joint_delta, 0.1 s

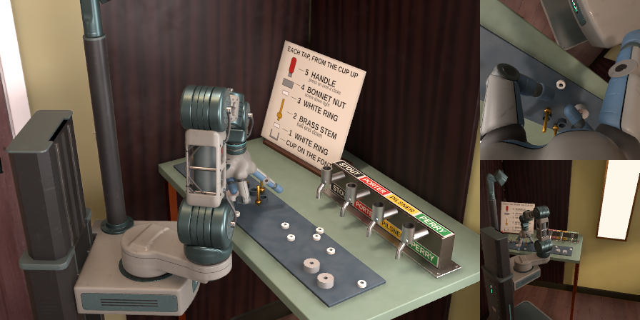R joints 23 -104 0 123 0 57 -32, 259 227 50, 0 0 -100, -38 92 0, 28, tips 0 -23 127, 124 0 138, 0 23 127, -124 0 138. Torso joints 504. Base. Camera 382 -1356 1011, -6 88 -46, 100 6 -2

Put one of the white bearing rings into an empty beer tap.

R500499501502500496500500t500500500i500500501m500500500r501500501 B500500500
